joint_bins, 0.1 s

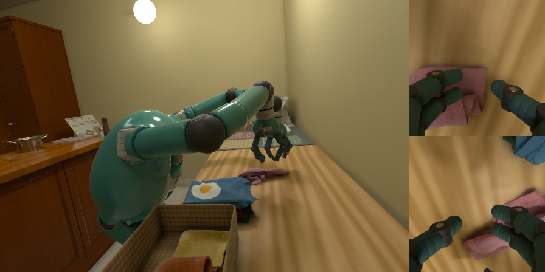R joints 118 58 -61 96 98 -97 -102, 540 -102 908, 4 11 -99, -98 21 -2, 32, tips 0 -25 146, 12 24 147, -12 24 146. L joints 136 53 -99 84 -71 78 67, 588 108 846, 3 1 -100, 98 19 3, 30, tips 0 24 146, 12 -23 147, -12 -23 147. Torso joints 321. Base. Camera 512 -887 1156, -24 95 -18, 97 22 -12

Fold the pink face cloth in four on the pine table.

127 129 129 127 128 128 118 66 128 128 128 128 128 128 128 128 128 128 126 128 127 127 127 130 61 128 128 128 128 128 128 128 128 128 128 128 128 128
